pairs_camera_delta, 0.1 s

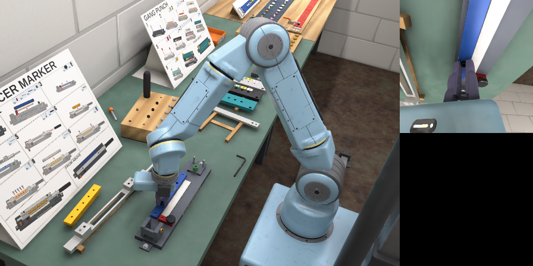R -96 181 1078, -9 79 61, 100 5 7, 8. Base. Camera 1717, 9 -78 -62

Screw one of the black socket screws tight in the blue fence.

position x=+0 y=-1 z=-1 rotation rx=-1.9 ry=+23.3 rz=+18.0 grip=-8 | base forward=+0 left=+0 turn_left=+0.0
